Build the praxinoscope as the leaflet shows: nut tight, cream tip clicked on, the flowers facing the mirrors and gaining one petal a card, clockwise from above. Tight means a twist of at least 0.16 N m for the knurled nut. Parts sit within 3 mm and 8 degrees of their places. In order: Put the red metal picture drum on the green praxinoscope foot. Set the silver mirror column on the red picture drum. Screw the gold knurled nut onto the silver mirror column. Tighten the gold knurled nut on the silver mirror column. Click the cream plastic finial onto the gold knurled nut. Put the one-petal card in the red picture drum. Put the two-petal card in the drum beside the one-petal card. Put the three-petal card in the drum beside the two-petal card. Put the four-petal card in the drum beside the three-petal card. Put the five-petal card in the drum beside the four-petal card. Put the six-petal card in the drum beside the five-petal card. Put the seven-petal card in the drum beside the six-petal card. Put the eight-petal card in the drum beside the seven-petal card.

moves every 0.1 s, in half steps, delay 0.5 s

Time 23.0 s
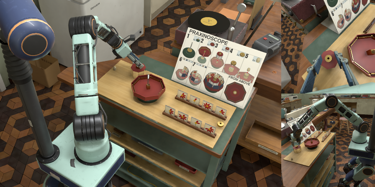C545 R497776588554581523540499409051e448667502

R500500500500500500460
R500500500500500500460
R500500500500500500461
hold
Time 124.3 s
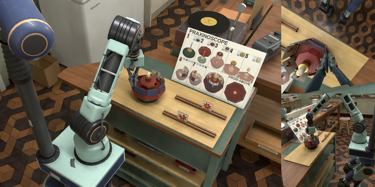C545 R492773544500600501403500476001e488651473

R500474500500500500506
R504444498
R523428484500492500500
R546432469499482502500
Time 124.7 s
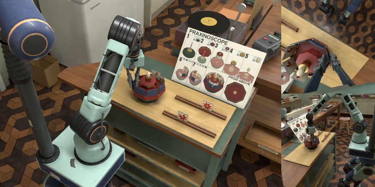C545 R492773544500600501403500476016e488651473

R569456452499474502500
R583486442500468500500
R590508437498466499500
R589518439498468499500
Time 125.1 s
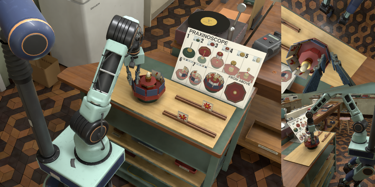C545 R492770544500600501403500476020e486649470

R589528438498468499500
R589532438498466499500
R586536439498466499500
R588538440498468499500e550520474
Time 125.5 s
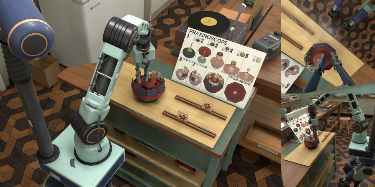C545 R506758535500600501409500459022e487645460

R584542443500470500500
R582546443501470498500
R574552448499472497500
R562556457499478497500
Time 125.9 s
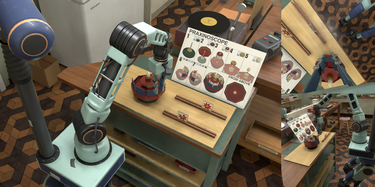C545 R523762523500600500420500441022e493647454

R536556475501486498500
R512550491
R500532500
R499512502
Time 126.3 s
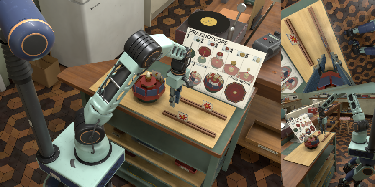C545 R544772509499600500439499421022e505652449

hold
hold
R500500500498500499478
hold
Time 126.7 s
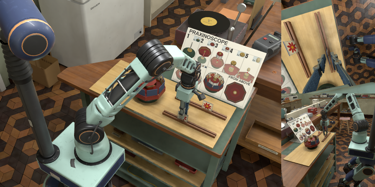C545 R552783503500600500448500415022e514658447

hold
hold
hold
hold
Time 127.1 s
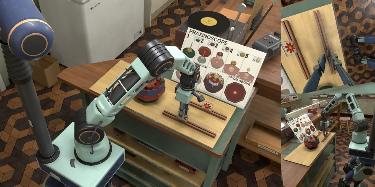C545 R552786503500600500448500415022e514659448

hold
hold
R495474504500498500500
R486448513500492500500
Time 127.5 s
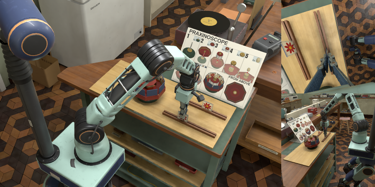C545 R552786503501600499448500415002e514659449

R468430530500476500500
R452428546502462501500
R442430556499454502500
R440434560499452502500
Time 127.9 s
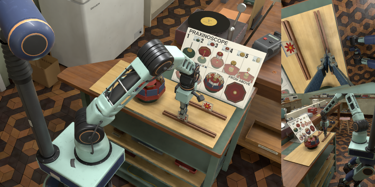C545 R552786503501600499448500415001e514659449

R439436561499452502500
R439440561501452503500
R435442564502448501500e491496511
R434446566500448500500
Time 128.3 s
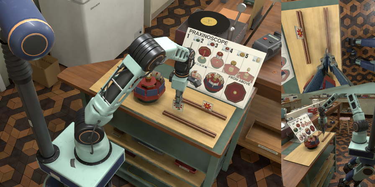C545 R544770510501600500467500406001e507653447

R433450567499446502500
R431454571499444502500
R430462568502444501500
R427470569502444501500
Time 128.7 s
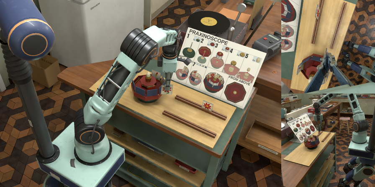C545 R531757524501600499503499400001e501650450

R426484575500442500500
R429506574500444500500
R438540563502450501500
R453568545502462501500
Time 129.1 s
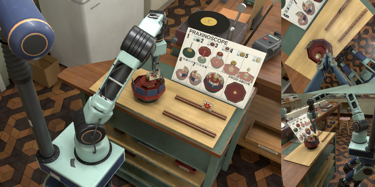C545 R516746538501600499543499410001e500650455

R473582526502478501500
R490580513502492501500
R499568502
R501554498
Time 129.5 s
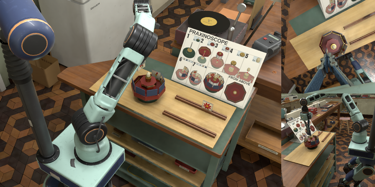C545 R500744554501600499577499436001e502655467

R501530498
R500512500
hold
R500502500
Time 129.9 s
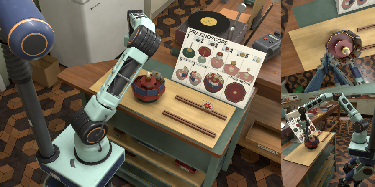C545 R495761559500600499585499448001e505663476

hold
hold
hold
R500508500501498498500
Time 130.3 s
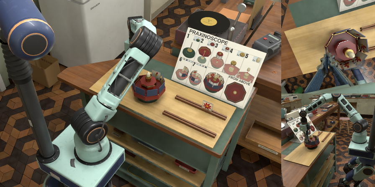C545 R495767559500600500585500448001e506665478

R497516501
R496516502
R495512504
R498512503
R500514500
R501514498
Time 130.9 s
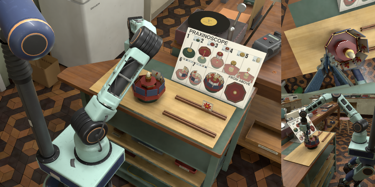C545 R495768559501600500585499448001e506665478

R501512498
hold
R500504500
hold
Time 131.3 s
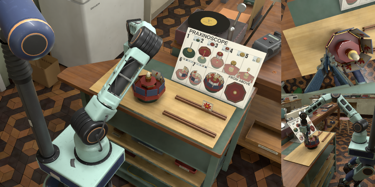C545 R494771559501600500586499448001e507666479

hold
hold
R500500500500500500510
hold
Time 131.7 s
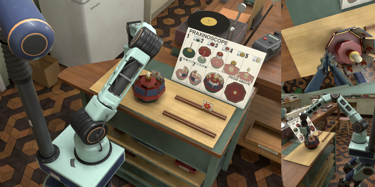C545 R494773559501600500586499448001e507667480

hold
hold
hold
hold
R500474500500500500506e502494489
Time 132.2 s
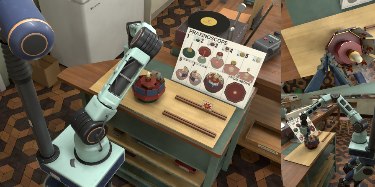C545 R494773559501600500586499448004e507667480

R503444499
R512420495500506500500
R524410491500514500500
R550418478500524500500
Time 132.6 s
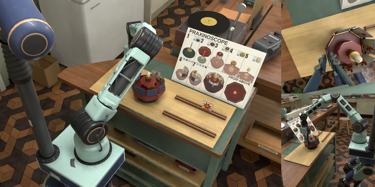C545 R494773559501600500586499448016e507667480

R572438468500536500500
R589466462499544502500
R596488459499548502500
R599504458500550500500
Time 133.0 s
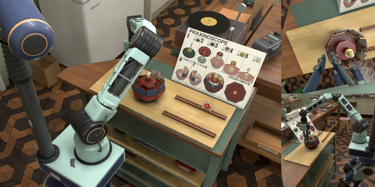C545 R495766559501600501585499448022e506664476

R599514458500550500500
R599522458498550499500
R596528459498548499500
R595532460500548500500e531520486
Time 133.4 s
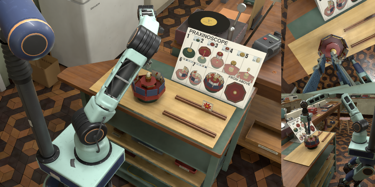C545 R509749553501600501569500428022e505658467

R593536459500548500500
R593540459500546500500
R589540462501544498500
R590544460499546497500
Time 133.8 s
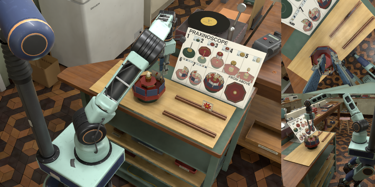C545 R531752544501600500537500407022e509658462

R590548460498546499500
R588550464500544500500
R586550464501542498500
R577554466499538497500
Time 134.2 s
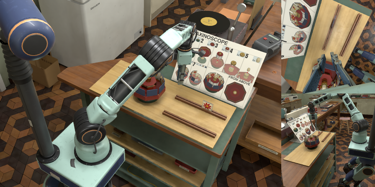C545 R551759535500600500503500400022e515663459

R562558473499532497500
R537558484501520498500
R512550495
R500530500
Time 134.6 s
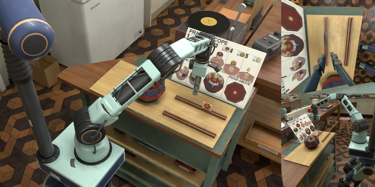C545 R568768528499600499473499404022e523671459

hold
R500500500
hold
hold
